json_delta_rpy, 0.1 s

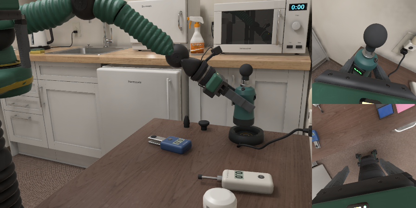R 382 19 295, 0 0 -100, 0 -100 0, 110. L 765 547 115, 72 36 -59, 45 -89 1, 60. Camera 1008 -320 385, -53 80 -29, 84 54 -4

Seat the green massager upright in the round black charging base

{"left": {"position": {"x": 1.2, "y": 1.3, "z": -0.2}, "grip": 0.46}}
